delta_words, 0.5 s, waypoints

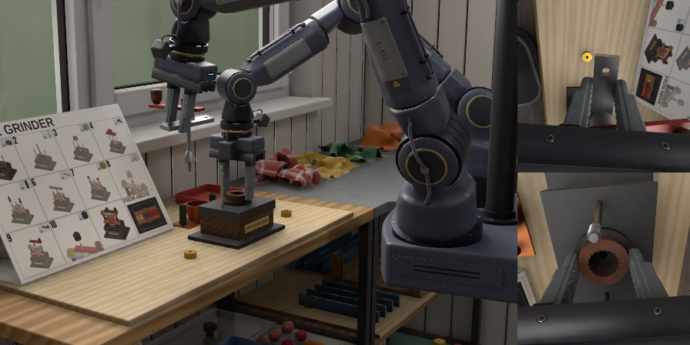R -46 415 1688, 0 100 0, 84 0 -54, 49. L -148 236 1484, -17 98 10, -82 -20 54, 21. Base. Camera 520, 0 22 98, 100 0 0

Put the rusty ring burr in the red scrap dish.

R left 12 up 85 away 47 tipaway 0 close 10 L up 1 tipaway 0 close 21 B500500500
